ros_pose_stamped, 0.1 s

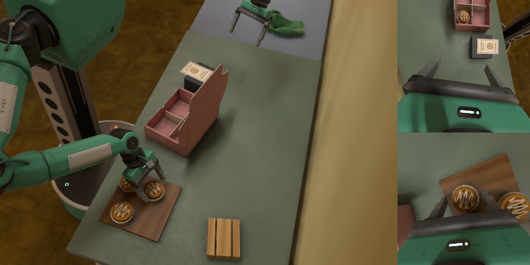R 511 -286 55, 46 -3 -89, -9 -100 -1, 83. L 545 335 253, -12 -49 -86, -97 23 0, 110. Base. Camera 861 -762 1113, -24 56 -79, 89 45 4
right_pose: {position: {x: 0.5109, y: -0.2865, z: 0.0546}, orientation: {x: 0.970, y: -0.043, z: 0.239, w: 0.006}}
right_gripper: {position: 0.0834}
left_pose: {position: {x: 0.5452, y: 0.3353, z: 0.2532}, orientation: {x: 0.600, y: -0.756, z: 0.162, w: 0.207}}
left_gripper: {position: 0.1100}
base: {forward: 0.0000, left: 0.0000, turn_left: 0.000}

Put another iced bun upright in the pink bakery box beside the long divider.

right_pose: {position: {x: 0.5106, y: -0.2870, z: 0.0378}, orientation: {x: 0.970, y: -0.043, z: 0.238, w: 0.006}}
right_gripper: {position: 0.0803}
left_pose: {position: {x: 0.5450, y: 0.3351, z: 0.2534}, orientation: {x: 0.599, y: -0.756, z: 0.162, w: 0.207}}
